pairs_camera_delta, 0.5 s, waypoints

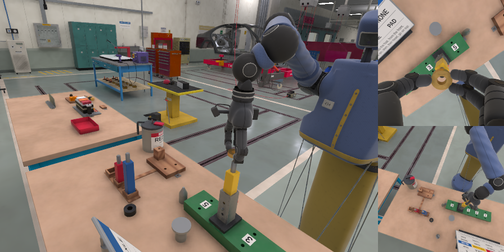R 142 90 666, -4 92 39, 2 -39 92, 34, tips 0 -29 158, 15 27 159, -15 27 160. Base. Camera 657, 5 -92 -39

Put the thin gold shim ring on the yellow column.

position x=+2 y=+11 z=+5 rotation rx=+0.1 ry=+0.0 rz=+0.0 grip=-15 thumb thumb_x=+0 thumb_y=+4 thumb_z=-1 index index_x=+0 index_y=-3 index_z=-1 middle middle_x=+0 middle_y=-3 middle_z=-2 | base forward=-1 left=+0 turn_left=+0.0
